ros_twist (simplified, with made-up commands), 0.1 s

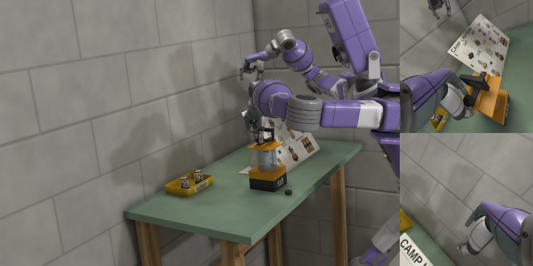R 466 -394 381, 32 -11 -94, 89 -30 34, 28, tips 16 17 124, 15 77 126, 6 44 74, -10 40 66. L 468 -79 199, 0 0 -100, -26 97 0, 18, tips 15 -24 124, 15 -70 125, 7 -43 71, -10 -40 63. Base. Camera 588 1597 643, 5 -97 -23, -99 -3 -11

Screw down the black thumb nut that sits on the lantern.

right_twist: {linear: {x: 0.000, y: 0.000, z: 0.000}, angular: {x: 0.00, y: 0.00, z: 0.00}}
right_gripper: {position: 0.028}
right_thumb: {thumb_x: 0.000, thumb_y: 0.000, thumb_z: 0.000}
right_index: {index_x: 0.000, index_y: 0.000, index_z: 0.000}
right_middle: {middle_x: 0.000, middle_y: 0.000, middle_z: 0.000}
right_ring: {ring_x: 0.000, ring_y: 0.000, ring_z: 0.000}
left_twist: {linear: {x: -0.004, y: -0.004, z: -0.007}, angular: {x: 0.00, y: 0.01, z: 1.54}}
left_gripper: {position: 0.019}
left_thumb: {thumb_x: -0.001, thumb_y: 0.011, thumb_z: 0.000}
left_index: {index_x: 0.000, index_y: 0.000, index_z: 0.000}
left_middle: {middle_x: 0.000, middle_y: 0.000, middle_z: 0.000}
left_ring: {ring_x: 0.000, ring_y: 0.000, ring_z: 0.000}
cmd_vel: {linear: {x: 0.000, y: 0.000}, angular: {z: 0.00}}
